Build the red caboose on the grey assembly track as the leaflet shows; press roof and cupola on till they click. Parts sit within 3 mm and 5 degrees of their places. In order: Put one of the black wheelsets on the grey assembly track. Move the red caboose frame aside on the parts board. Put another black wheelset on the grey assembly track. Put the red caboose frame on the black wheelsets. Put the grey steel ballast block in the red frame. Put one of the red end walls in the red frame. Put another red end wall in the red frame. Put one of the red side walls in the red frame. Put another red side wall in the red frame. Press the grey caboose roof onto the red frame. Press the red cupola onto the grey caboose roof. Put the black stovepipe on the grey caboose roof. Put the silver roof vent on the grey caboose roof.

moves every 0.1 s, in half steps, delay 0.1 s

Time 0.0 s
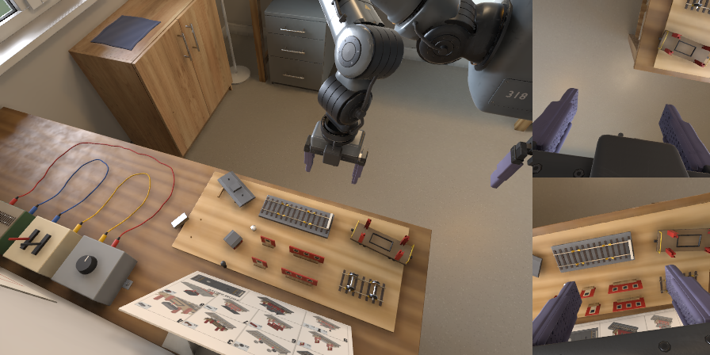C556 R525644348500600500593500464094e516553419 L606625322500600500407500536094e680532308

hold
R500494500 L500494500
R500482500e500482500 L500482500e500482500
R500466500e500464500 L500466500e500464500
R500454500e502456501 L498454499e500456500
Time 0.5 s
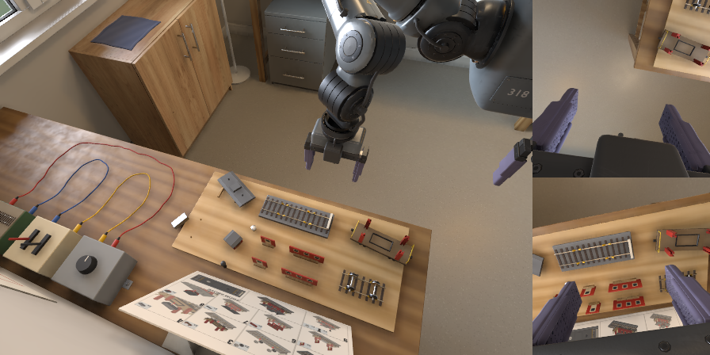C556 R525641349500600500593500464094e516552419 L607622322500600500407500536094e680531308

R500452500e502456501 L500452500e501456503
R500452500e502458501 L500452500e501456503
R500458500e500460500 L500458500e500460500
R500468500e498462499 L500466500e499464497
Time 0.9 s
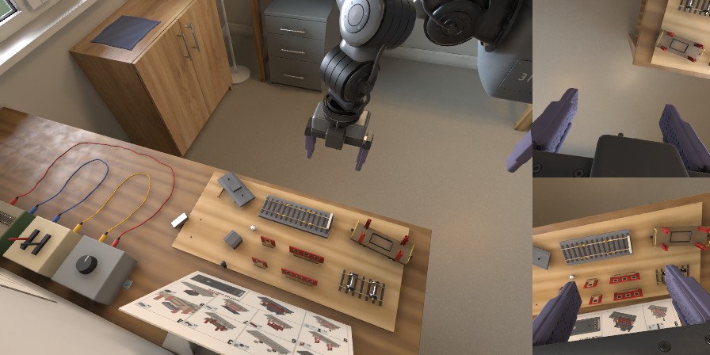C556 R525630348500600500593500464094e516542420 L606611322500600500407500536094e680521309

R500482500e495472496 L500480500e495472496
R500494500
hold
hold
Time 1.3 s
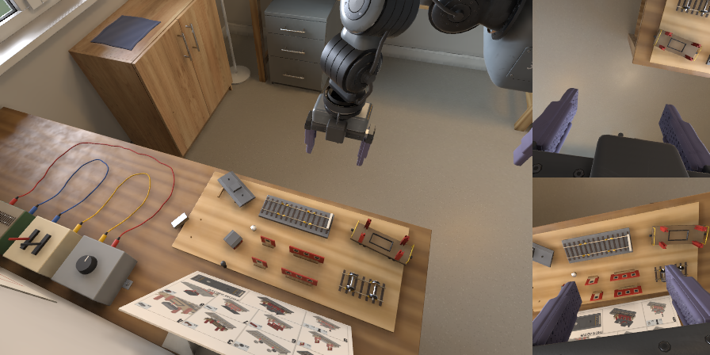C556 R525627348500600500593500464094e516536419 L606608322500600500407500536094e680515308

hold
hold
B499498502
B494491507
L499500502 B488482514
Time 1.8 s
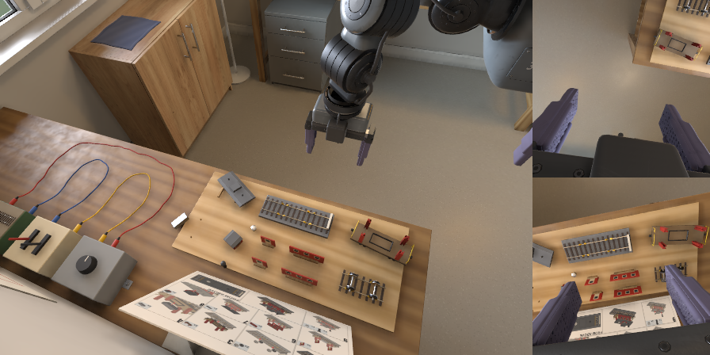C556 R525627348500600500593500464094e515536419 L606607322500600500407500536094e680515308

B482473522
B477464529
B474457534
B470451538
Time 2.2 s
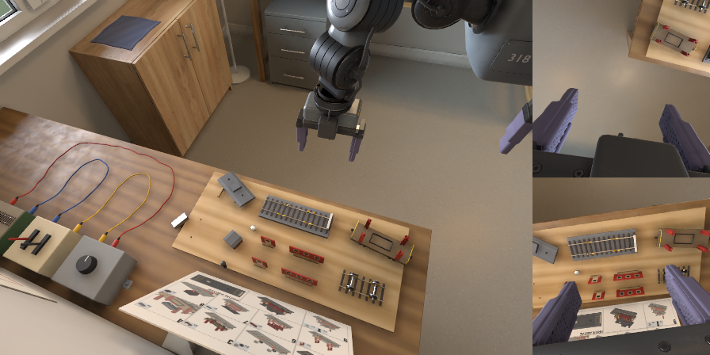C556 R520627351500600500595500470094e506536421 L603607330500600500405500530094e677515322

B468448542
B467446544
B467445544
B467447543
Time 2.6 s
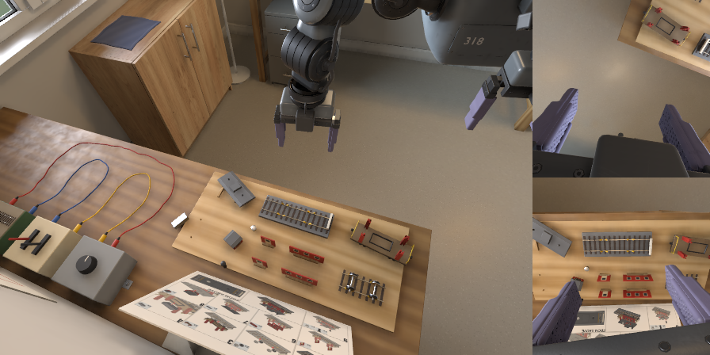C556 R509627357500600500598500482094e486536424 L594607346500600500402500518094e669515347

B469450540
B472454537
B475460532
B479468526
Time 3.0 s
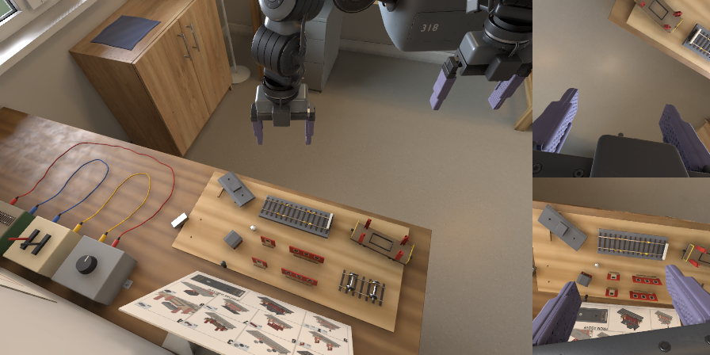C556 R498627360499600500600501495094e467536424 L583607361500600500400500505094e657515371

B485477519
B491486512
B496494505
hold
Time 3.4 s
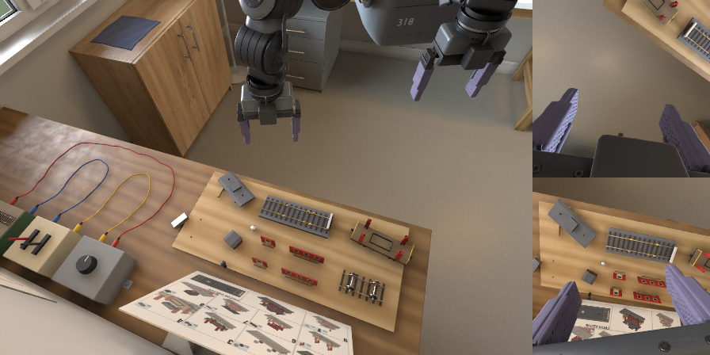C556 R492627362499600500600501501094e457536423 L577607367500600500400500499094e650515382

hold
hold
hold
hold
R498500499
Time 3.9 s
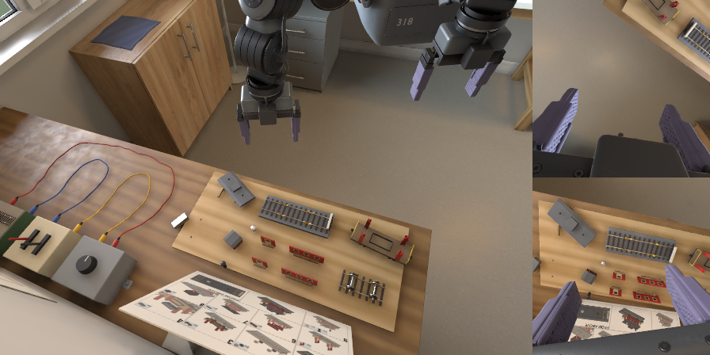C556 R492627362500600500600500501094e457536423 L577607367500600500400500499094e650515382

R495502497499502497500
R491504496498504495500
R488506492497504492500
R485510490495504491500
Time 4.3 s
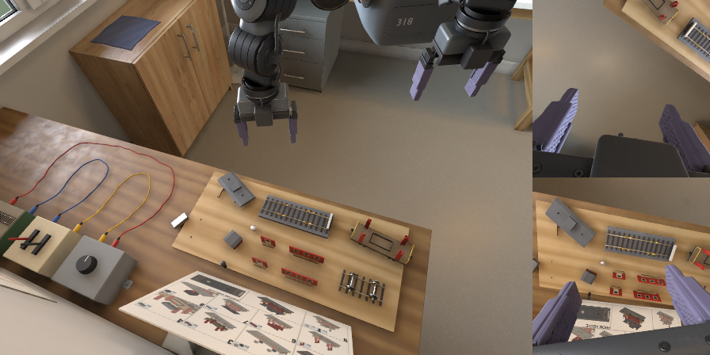C556 R491628361503600499600497499094e455538424 L577607367500600500400500499094e650515382

R481514489494506488500
R480518486494506484500
R481524484495504482500
R485532484493504481500
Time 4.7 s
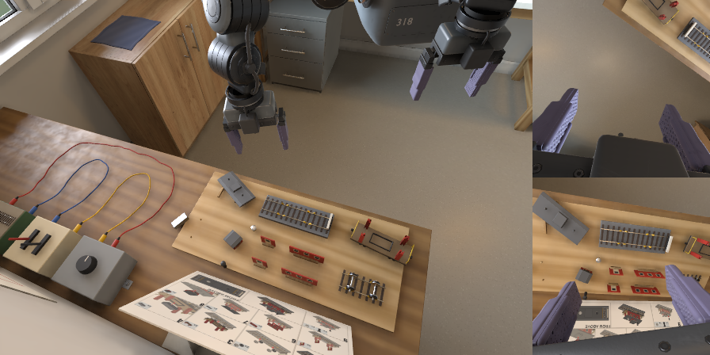C556 R486631358513599495599486496094e451547429 L577607367500600500400500499094e650515382

R489540481493504481500e476572513
R497548479494500480500e479582503
R508556475495498478500e482586496
R518562471495494478500e487590485
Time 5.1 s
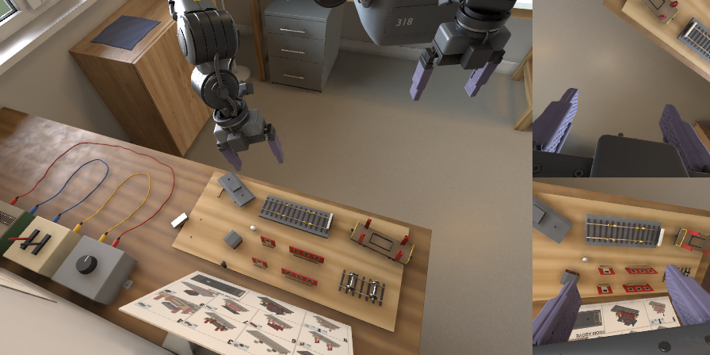C556 R485641354529595490596471496094e446562431 L577607367500600500400500499094e650515382

R532566466494490480500e496590471
R546570465494486480500e500592462
R559570460495482482500e510586447
R572568457496478485500e519576434
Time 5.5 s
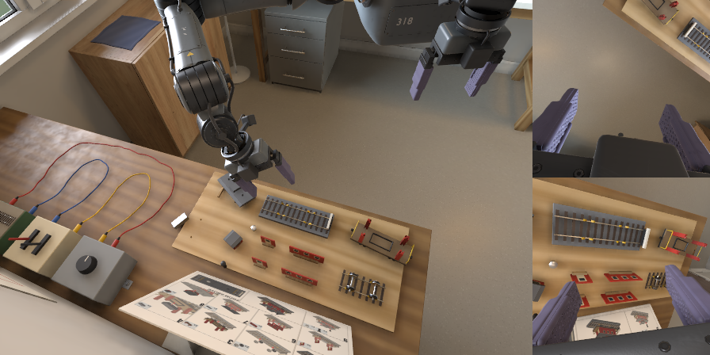C556 R493656346545589491589455505094e444583425 L577607367500600500400500499094e650515382

R586564455495472487500e528568424
R592560458495468491500e536558415
R593554459493466497500e544544410
R593546460491462500500e549530408
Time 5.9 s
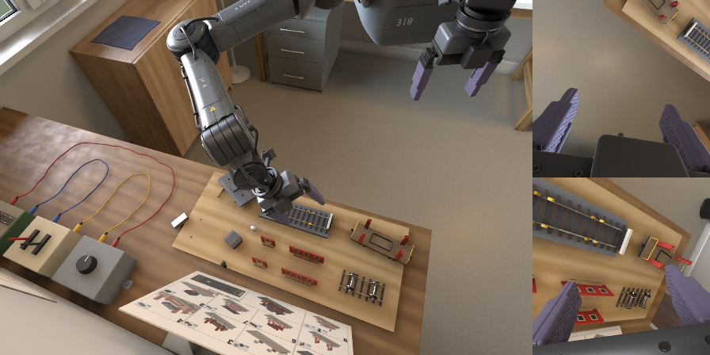C556 R512670336554584499581448526094e450599408 L577607367500600500400500499094e650515382

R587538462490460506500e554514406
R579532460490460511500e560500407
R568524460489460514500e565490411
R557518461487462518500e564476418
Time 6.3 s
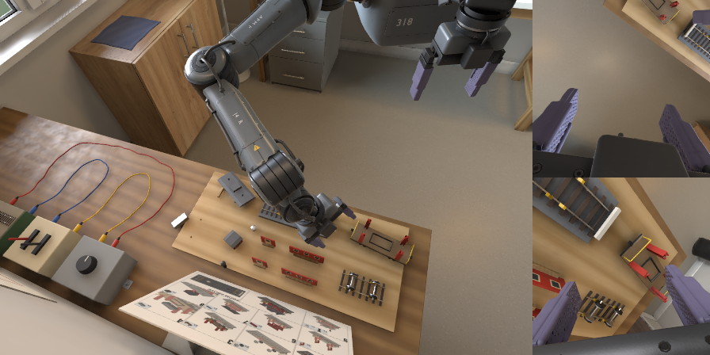C556 R531679327548587509571455554094e463602387 L577607367500600500400500499094e650515382

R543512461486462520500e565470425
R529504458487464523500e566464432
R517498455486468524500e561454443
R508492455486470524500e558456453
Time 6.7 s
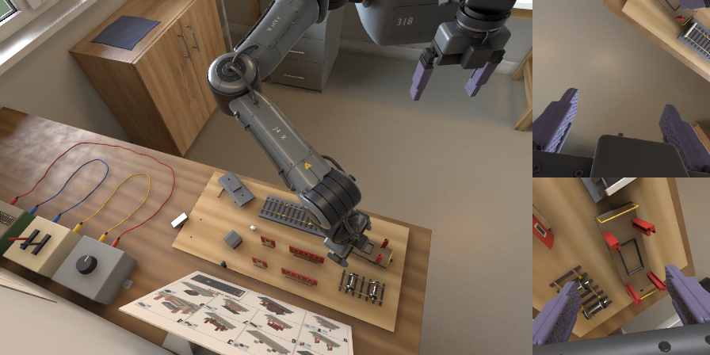C556 R540681318530595512558472577094e477596370 L577607367500600500400500499094e650515382

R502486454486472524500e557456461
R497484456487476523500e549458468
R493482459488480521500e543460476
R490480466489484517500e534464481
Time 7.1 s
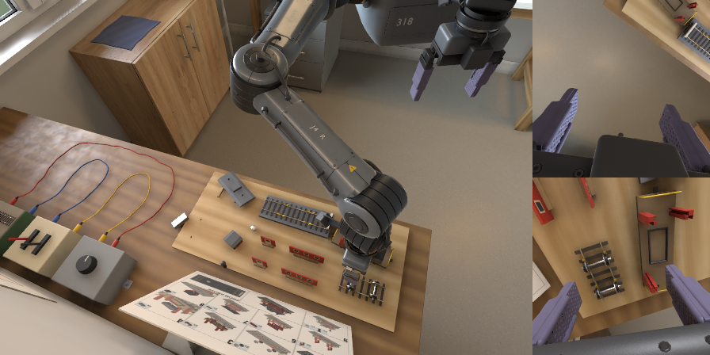C556 R539678308511599506544490589094e490586360 L577608367500600500400500499094e650515382

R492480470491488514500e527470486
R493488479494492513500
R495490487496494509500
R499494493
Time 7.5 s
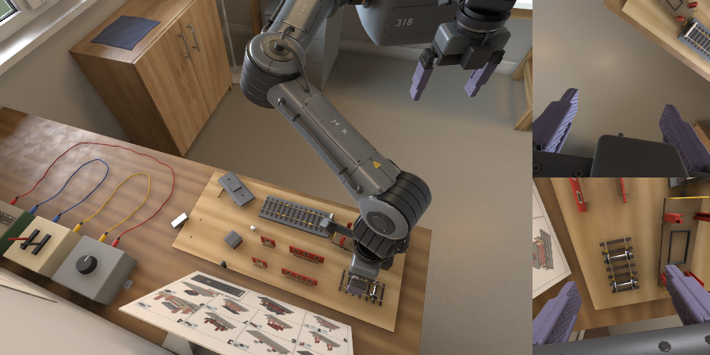C556 R538674302501600501537499593094e496580357 L577607367500600500400500499094e650515382

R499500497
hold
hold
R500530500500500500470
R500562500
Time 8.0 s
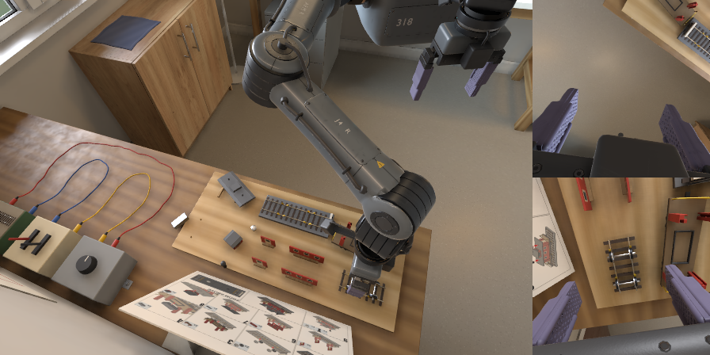C556 R538674301500600500536500593094e497579357 L577607367500600500400500499094e650515382

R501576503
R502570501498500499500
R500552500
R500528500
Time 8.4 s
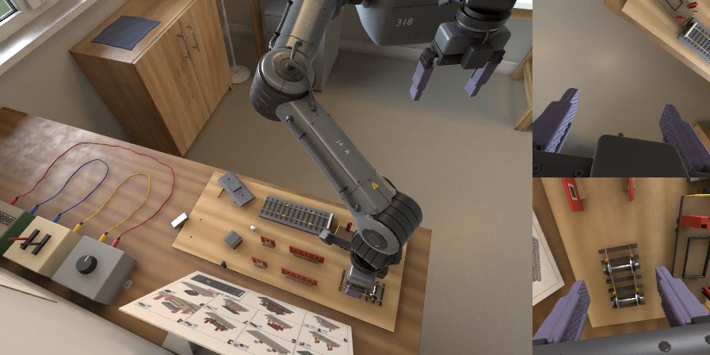C556 R538689302500600500536500593067e500588356 L577607367500600500400500499094e650515382

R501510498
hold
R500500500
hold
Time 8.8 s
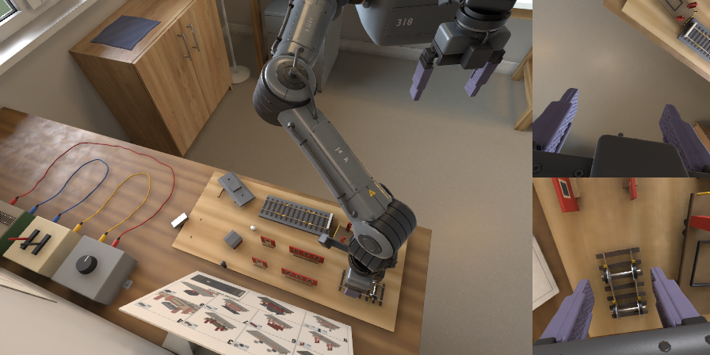C556 R538692302500600500536500593064e501590356 L577607367500600500400500499094e650515382

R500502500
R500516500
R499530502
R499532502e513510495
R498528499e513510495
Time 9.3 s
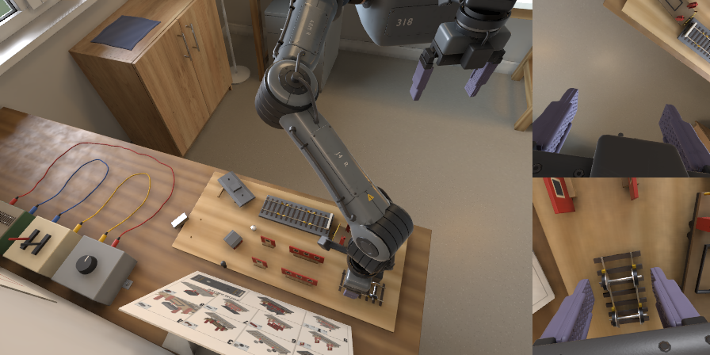C556 R538697302500600500536500593064e501592356 L577607367500600500400500499094e650515382

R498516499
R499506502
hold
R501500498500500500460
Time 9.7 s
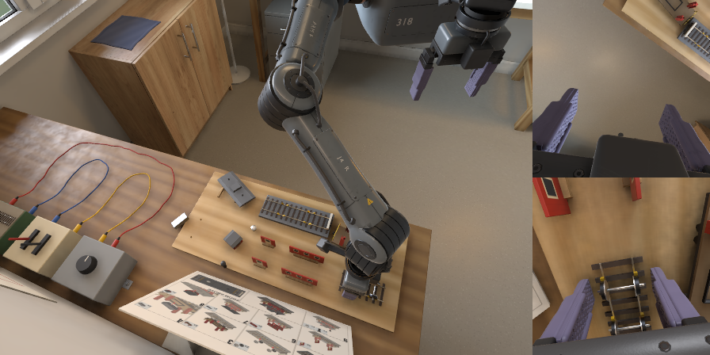C556 R537700302500600500536500593064e503594356 L577607367500600500400500499094e650515382

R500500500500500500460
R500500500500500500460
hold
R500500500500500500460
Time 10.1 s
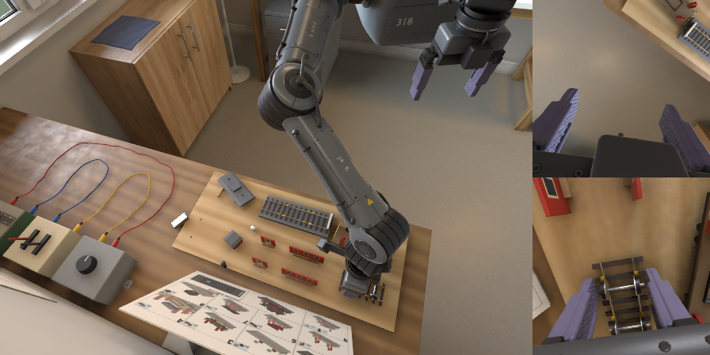C556 R537700302500600500536500593049e503594356 L577607367500600500400500499094e650515382

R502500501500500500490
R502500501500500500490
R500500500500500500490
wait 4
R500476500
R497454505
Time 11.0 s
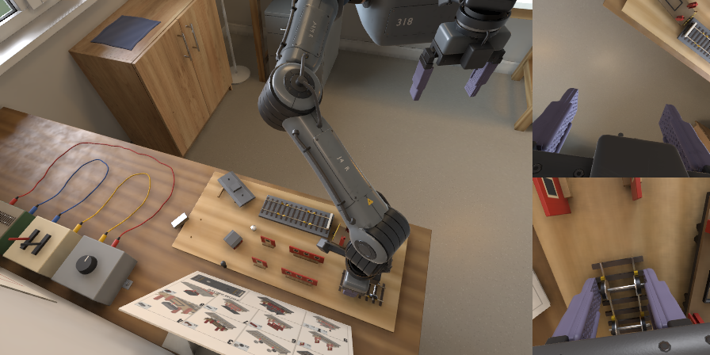C556 R537700302500600500536500593049e503594356 L577607367500600500400500499094e650515382

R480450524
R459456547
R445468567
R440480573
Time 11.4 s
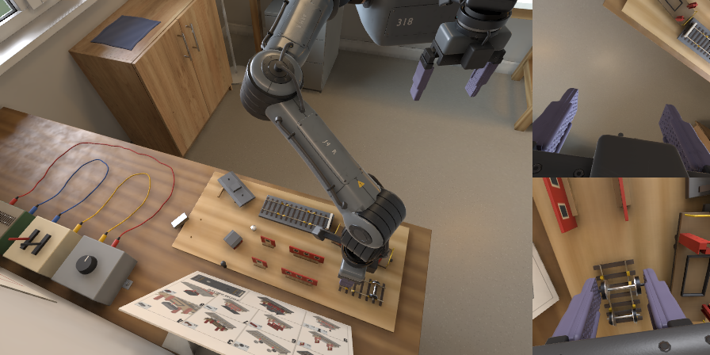C556 R533690307500600499536501593049e492588359 L577607367500600500400500499094e650515382

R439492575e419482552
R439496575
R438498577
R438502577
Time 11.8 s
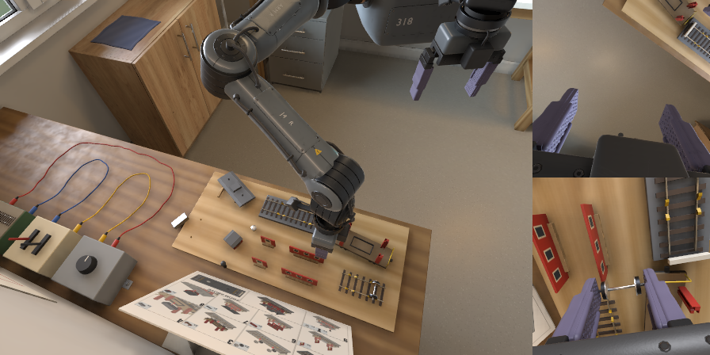C556 R520687324500600499536501593049e474584371 L577607367500600500400500499094e650515382

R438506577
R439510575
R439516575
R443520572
